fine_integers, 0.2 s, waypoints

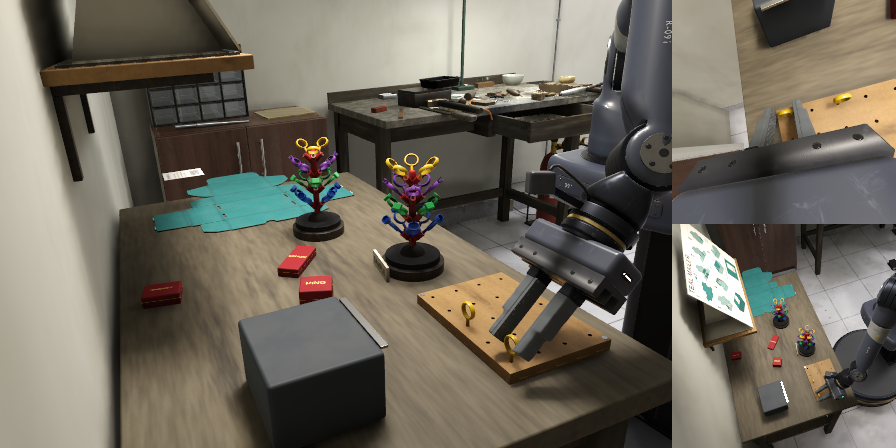R 566 232 842, 69 -6 -72, -9 -100 0, 27. Base. Camera 918 552 1151, -41 -84 -36, -89 46 -6
56585,23234,84244,28786,-1384,11666,2714,0,0,0

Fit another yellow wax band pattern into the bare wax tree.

56579,23240,84282,28791,-1384,11666,2014,3,0,0
